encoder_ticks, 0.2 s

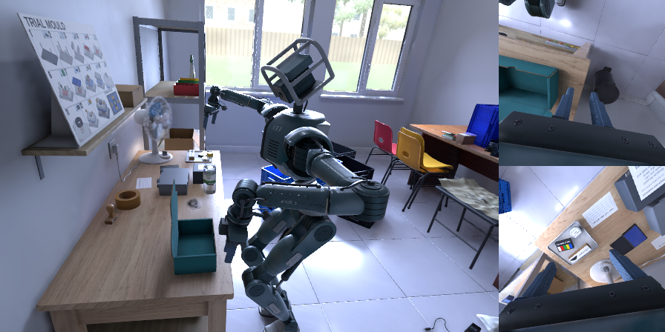R joints 84 94 -68 88 -95 95 -159, 368 -613 258, 18 -10 -98, 48 88 -1, 99. L joints 89 103 -92 121 90 -75 18, 330 442 153, 18 -9 -98, 1 100 -9, 30. Torso joints 358. Base. Camera 397 1101 703, -15 -91 -38, -99 14 6
2998,3119,1277,3045,969,3128,239,99,3057,3215,1001,3424,3075,1189,2253,30,358,0,0,2048

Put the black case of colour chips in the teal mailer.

2999,3119,1277,3046,969,3129,240,99,3057,3214,1000,3421,3076,1190,2251,30,358,4,-32,2053
